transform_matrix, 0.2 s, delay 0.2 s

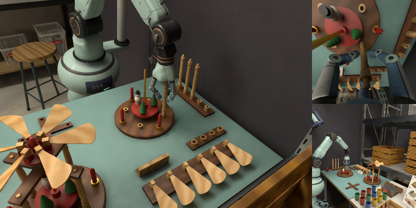R 464 122 930, 0 6 -100, 46 88 6, 27, tips 0 -21 146, 19 11 147, -19 10 146. Base. Camera 1016 -296 1432, -65 44 -62, 54 84 4
matrix: -0.886 0.463 0.001 0.464 0.462 0.885 0.062 0.122 0.027 0.055 -0.998 0.930; gripper: 0.027; thumb: 0.000 -0.021 0.146; index: 0.019 0.011 0.147; middle: -0.019 0.010 0.146
base: 0.000 0.000 0.000

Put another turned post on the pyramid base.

matrix: -0.886 0.463 0.002 0.464 0.463 0.884 0.062 0.122 0.027 0.055 -0.998 0.934; thumb: 0.000 -0.021 0.147; middle: -0.019 0.011 0.147
